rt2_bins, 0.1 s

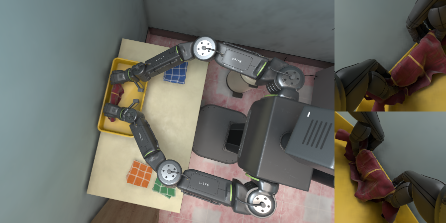R 756 -93 47, 41 3 -91, 82 42 39, 0, tips 15 34 103, 17 47 104, 2 38 105, -11 38 102, -23 40 92. L 747 43 47, 41 3 -91, -91 5 -41, 1, tips 13 -24 104, 17 -39 104, 4 -36 104, -11 -38 102, -23 -40 92. Base. Camera 435 54 995, 2 -7 -100, -96 -27 0

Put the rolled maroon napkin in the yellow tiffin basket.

0 126 128 125 128 131 128 255 128 128 128 128 128 128 128 128 128 128 128 128 128 128 128 126 128 125 128 131 128 255 128 128 128 128 128 128 128 128 128 128 128 128 128 128 128 128 128 128
